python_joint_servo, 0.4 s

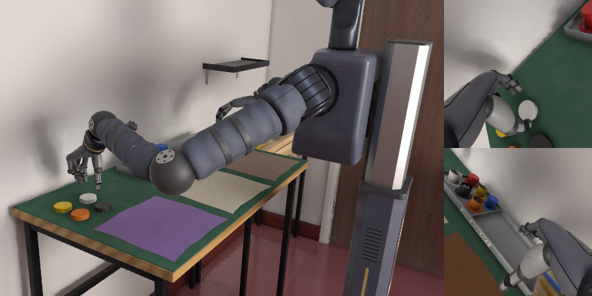R joints 70 84 -88 124 -133 28 -142, 496 -283 122, 27 12 -96, 87 41 29, 96, tips 15 -12 123, 21 106 124, 4 106 125, -13 107 122, -28 104 102. L joints 46 49 -44 85 54 -60 13, 633 322 53, 0 0 -100, -98 21 0, 58, tips 15 -10 124, 24 -83 125, 7 -83 125, -10 -40 66, -21 -39 60. Torso joints 650. Base. Camera -226 1129 541, 45 -84 -31, -87 -49 5
right.servo_j([1.229, 1.458, -1.534, 2.170, -2.314, 0.480, -2.478])
right.gripper.move(0.096)
right.move_thumb(0.015, -0.012, 0.123)
right.move_index(0.021, 0.106, 0.124)
right.move_middle(0.004, 0.106, 0.125)
right.move_ring(-0.013, 0.107, 0.122)
right.move_little(-0.028, 0.104, 0.102)
left.servo_j([0.802, 0.854, -0.770, 1.490, 0.942, -1.051, 0.229])
left.gripper.move(0.058)
left.move_thumb(0.015, -0.010, 0.124)
left.move_index(0.024, -0.083, 0.125)
left.move_middle(0.007, -0.083, 0.125)
left.move_ring(-0.010, -0.040, 0.066)
left.move_little(-0.021, -0.039, 0.060)
torso.move(0.650)
base.move(0.000, 0.000, 0.000)

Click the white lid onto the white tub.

right.servo_j([1.228, 1.458, -1.534, 2.171, -2.315, 0.481, -2.477])
left.servo_j([0.752, 0.844, -0.774, 1.439, 0.934, -0.976, 0.196])
left.gripper.move(0.059)
left.move_little(-0.021, -0.039, 0.059)
